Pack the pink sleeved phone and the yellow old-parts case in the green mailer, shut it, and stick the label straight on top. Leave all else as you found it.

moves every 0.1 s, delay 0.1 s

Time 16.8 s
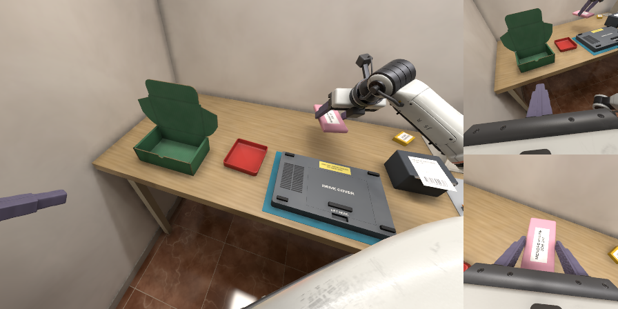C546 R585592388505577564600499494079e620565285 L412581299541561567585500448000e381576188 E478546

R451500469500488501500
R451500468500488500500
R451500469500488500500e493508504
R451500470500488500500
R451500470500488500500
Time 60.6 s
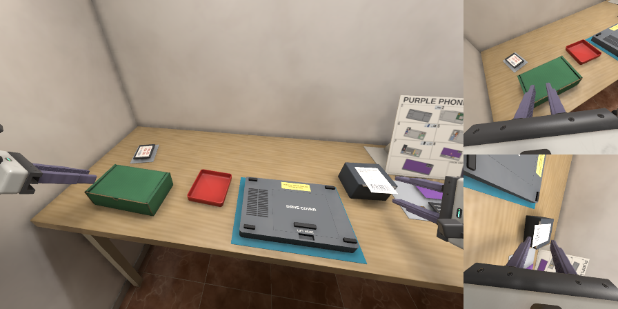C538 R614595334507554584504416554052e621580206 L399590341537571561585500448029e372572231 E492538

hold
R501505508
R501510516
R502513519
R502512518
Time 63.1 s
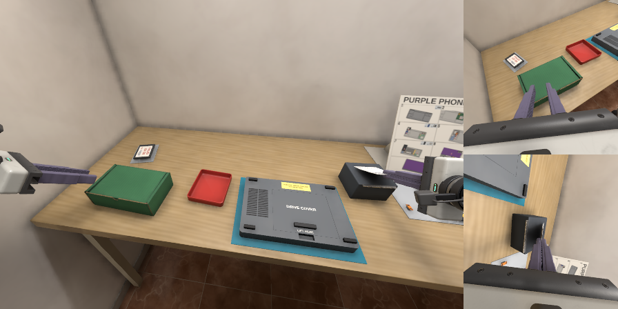C538 R616592349507555584504416554000e627578222 L399590341537571561586500448029e372572231 E492538

R500471508
R501468506
R500472504
R500478503
R500488501
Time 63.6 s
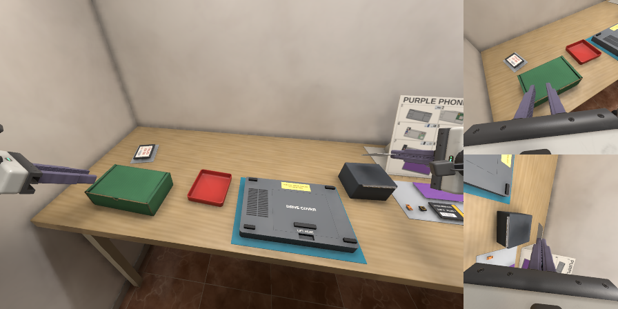C538 R616577353507555584504416554000e631571230 L399590341537571561586500448029e372572231 E492538

hold
hold
R500500500
hold
hold
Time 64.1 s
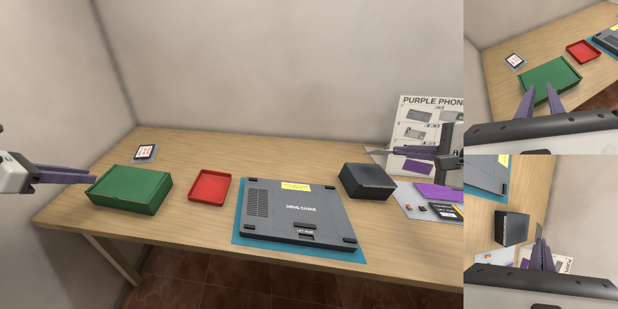C538 R616575353507554584504416554000e632570231 L399590341537571561586500448029e372572231 E492538

Re496508504
Re494513505
R495500501500499500500e495511506
R481501501500496500500e498504506
R465502501500493500500
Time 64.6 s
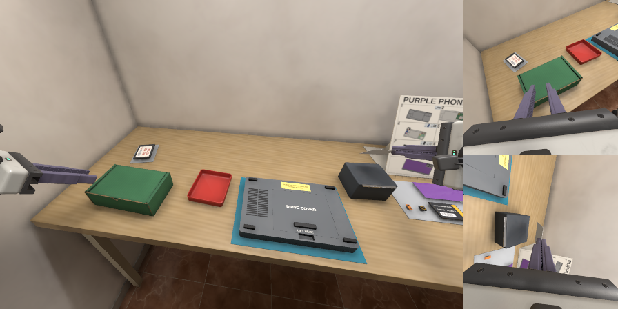C538 R614575353506554584504416554000e630574233 L399590341537571561586500448029e372572231 E492538

R452502502500490500500
R446502502500489500500
R443502502500488500500
R442502502500487501500
R442501502500487501500
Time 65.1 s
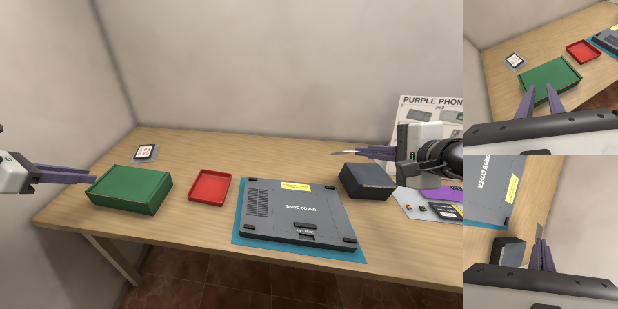C538 R587576354490554583493416554000e632569239 L399590341537571561586500448029e372572231 E492538

R446501501500488500500
R456501501500490500500
R467501501500493501500
R471501501500494501500e494507518
R463501501500492501500e484535525
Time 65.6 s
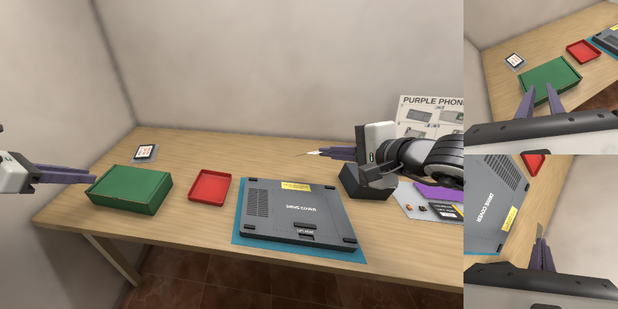C538 R563577354476555580484416552000e635553250 L399590341537571561586500448029e372572231 E492538

R450502501500489500500
R443501501500487500500
R442500501500487500500e471525537
R443501501500488500500
R443502500500488500500
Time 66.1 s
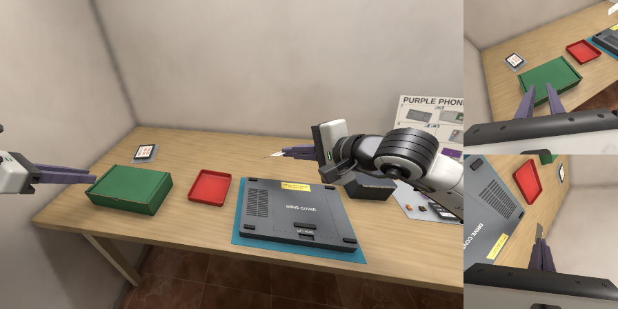C538 R535578354460555573473416548000e622571267 L399590341536571561586500448029e372572231 E492538

R444502500500488501500
R444501500500488501500
R444501500500488500500
R444502500500488500500
R444503499500488500500
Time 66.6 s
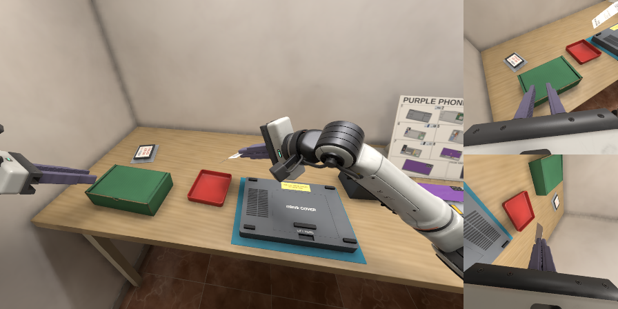C538 R504579354444555562463416541000e603579284 L399590341536571561586500448029e372572231 E492538

R445503499500488501500
R445502499500488501500
R445503499500488500500
R444503500500488500500
R445504500500488501500e460499512
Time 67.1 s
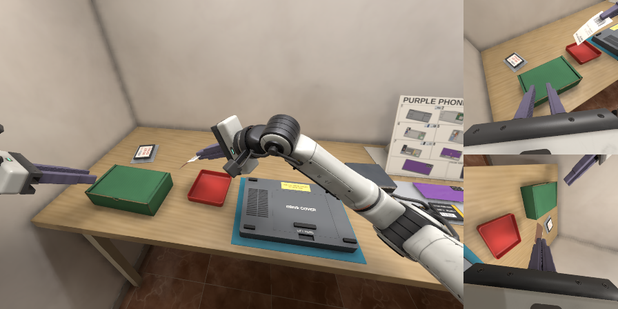C538 R473581354432555548455417531000e582579296 L399590341536571561586500448029e372572231 E492538

R445504499500488501500
R446505499500488501500
R446505500501489501500
R446506500500489501500
R447506500500489500500
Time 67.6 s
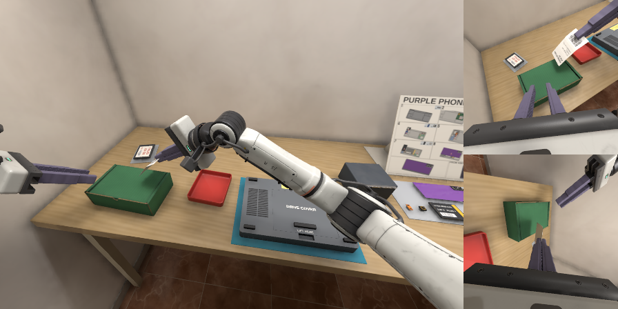C538 R442583353422555531449416520000e560575301 L399590341536571561586500448029e372572231 E492538

R449506500500489500500
R456506500500490501500
R467504501500493501500
R481502501500496501500
R493501501
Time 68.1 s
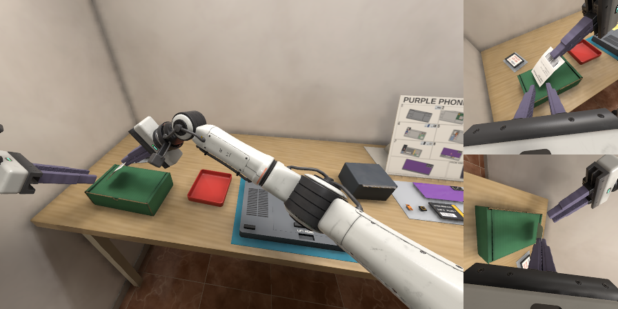C538 R419586352418555517446416511000e537567302 L399590341537571561586500448029e372572231 E492538

hold
R501500501500501500500
hold
hold
R500504500
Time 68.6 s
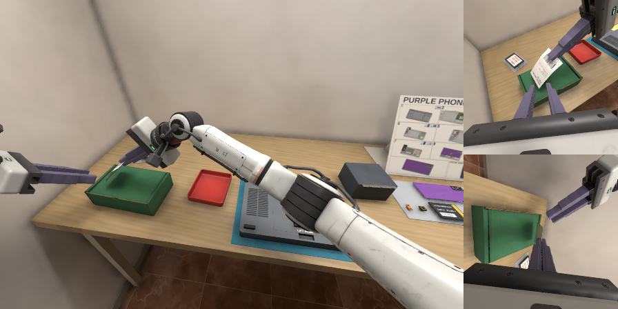C538 R418586353418554517447416511000e535566301 L399590341537571561586500448029e372572231 E492538

R500511500e498508496
R502515500
R503515499
R505514499
R507514498
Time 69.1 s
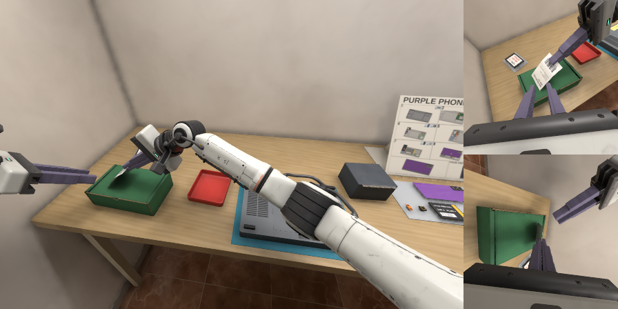C538 R419592352418554517447416511000e535569300 L399590341537571561586500448029e372572231 E492538

R508514498
R507515499
R506514499 L505504506
R505514499 L512510516501500499500
R504514499 L519515526501500498500
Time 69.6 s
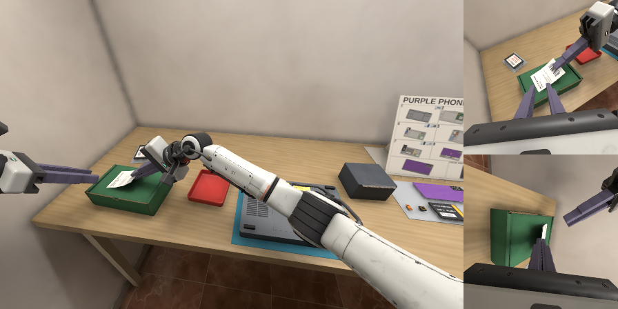C538 R423600352418554517447416511000e539575299 L401592343537571561585500448029e373572232 E492538

R504513499 L524519532501500498500
R502509500 L522521528501500498500
R501503500 L514521518
L506520509501500500500
R500500500500500500514 L502518503
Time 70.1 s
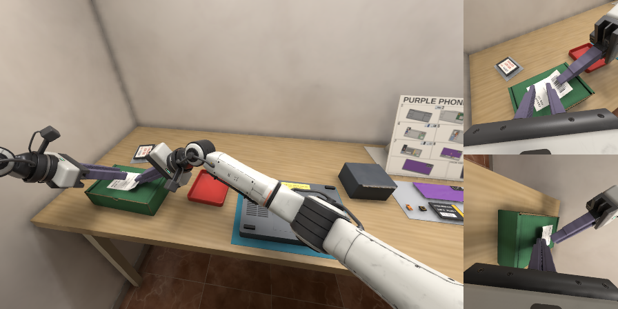C538 R424605351418554517447416511000e541577298 L411602356539569561585498448029e380579243 E492538

R500500500 L500512500
R500498500 L500505500
R500497500 L500504499
R500497500 L500503499
R500497500
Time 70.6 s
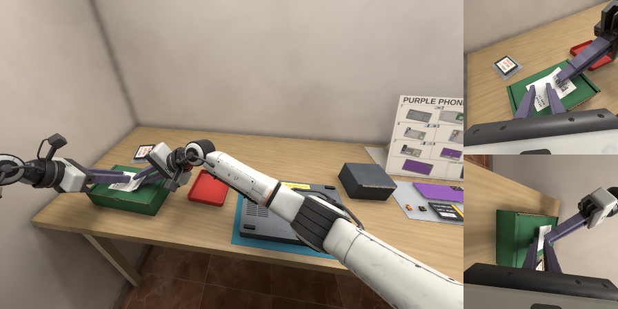C538 R424604351418554517447416511014e541577298 L411606356539568562585499448029e381581242 E492538

hold
R506499500 L500503499499500502500
R513500498 L500503499500500505500
R519499495 L500502499501500505500
R523497491
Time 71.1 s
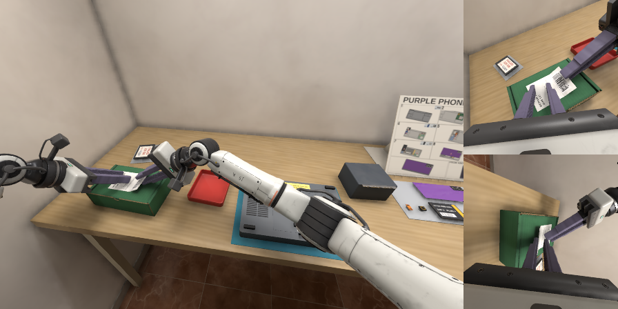C538 R428603351418554517447416511014e544578298 L411606356536569563585503448029e381581242 E492538

R527492485
R530485479e533510497
R532481475 L501496499
R532479474 L505487498499500501500
R531480474 L513482497
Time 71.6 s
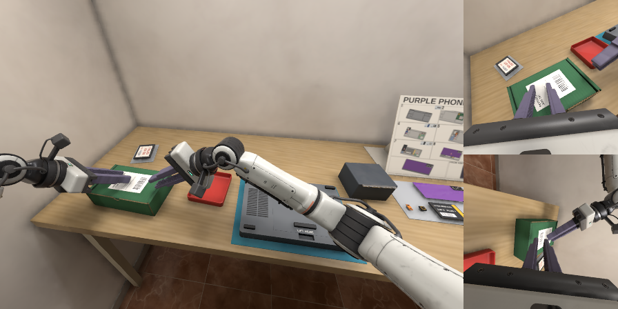C538 R444596340418554517447416511014e561583297 L412605356536569563585504448029e381580242 E492538

R530481475 L523487495e504502504
R525484479 L523498495
R519487485 L517509497
R511493491 L508515498
R504497496 L503515499
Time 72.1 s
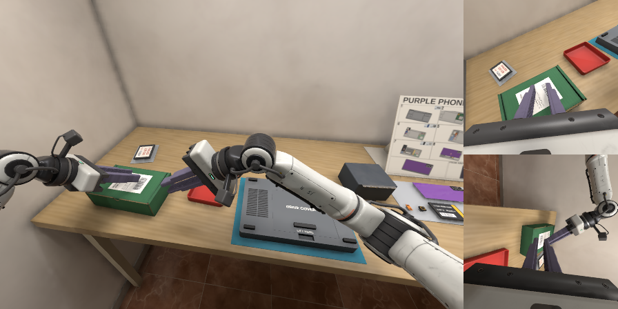C538 R457588330418554517447416511014e576583295 L421603354535570563585504448029e382582243 E492538

L500511500
L500506500
hold
hold
hold
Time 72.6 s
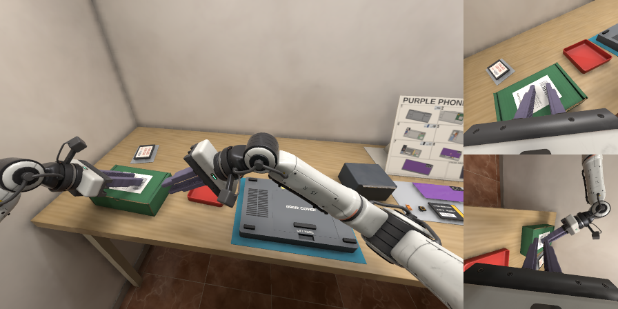C538 R458587329418554517447416511014e577583295 L421606354535569563585504448029e383583242 E492538

R500499500500500500540 L500501500
R502495497500500500540 L499491500
R505491493500500500540 L498478498499500500540
R508489491500500500540 L492467490499500500540
R508489491500500500540 L485464481499500499540
R506488491500500500525 L481464475499500499540
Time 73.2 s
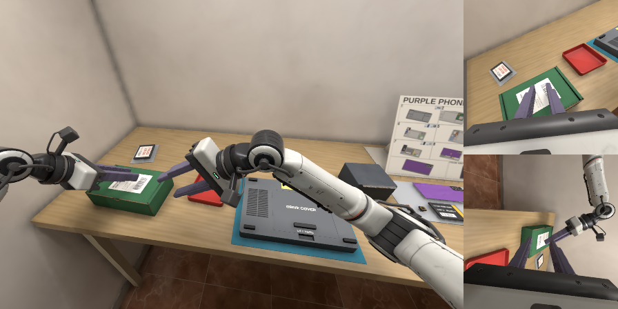C538 R460584326418554517447416511055e579582295 L420598352535570562585504448034e381580242 E492538

R506488491 L479465472499500499524
R507489492 L479466472499500499500
R506490492 L480469473498501499500e487484484
R504494495 L484476479
L489483486499500499500
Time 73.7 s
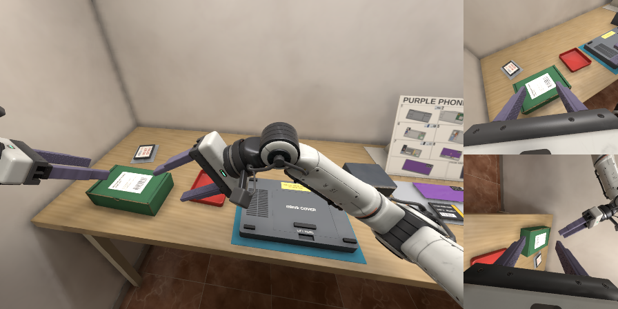C538 R463578322418554517447416511080e582580295 L409579337536570561585501448080e372569233 E492538

L495491493
L499497497
hold
hold
hold
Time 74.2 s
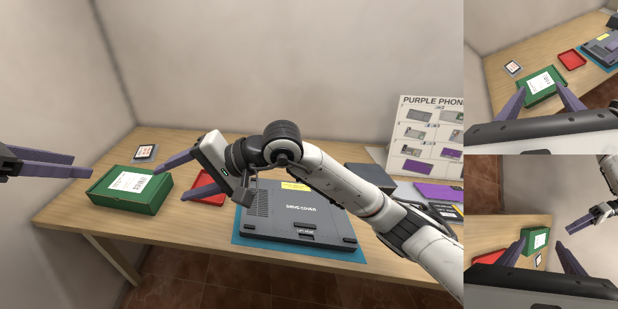C538 R464577321418554517447416511080e582580295 L406574333537571560585500448080e370566230 E492538

hold
hold
hold
hold
hold
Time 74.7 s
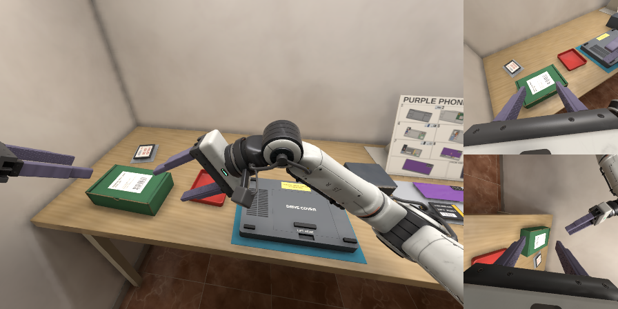C538 R464577321418554517447416511080e582580296 L406574333537571560585500448080e370567230 E492538

done
